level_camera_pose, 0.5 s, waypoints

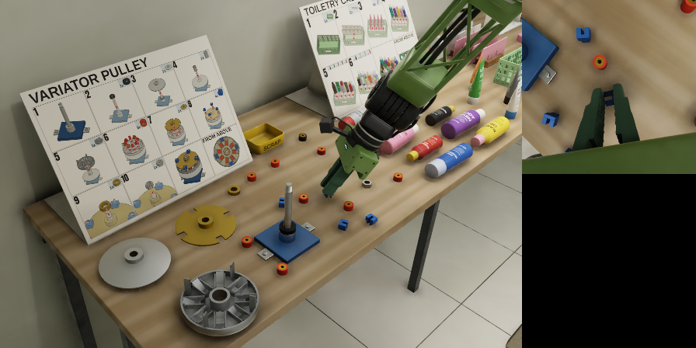R 134 676 893, -50 87 -3, -7 0 100, 14. Base. Camera 1495, 0 58 82, 100 0 0
R533669473450587497493500600014 B500500500

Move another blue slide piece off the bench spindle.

R533670473450587497493500600007
